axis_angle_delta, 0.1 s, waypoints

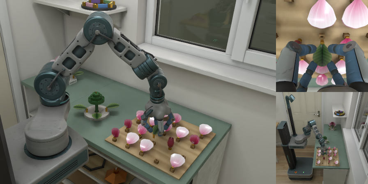R 490 -183 81, 19 0 -98, 69 71 14, 44, tips 0 -32 158, 33 0 158, 0 31 158, -31 0 157. Base. Camera -369 -664 771, 73 51 -47, 59 -81 4

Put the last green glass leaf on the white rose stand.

position: 0.1 0.9 3.6; gripper: 2.9; thumb: 0.0 0.8 -0.2; index: -1.0 0.0 -0.3; middle: 0.0 -0.9 -0.3; ring: 0.7 0.0 -0.2
base: 0.0 0.0 0.0
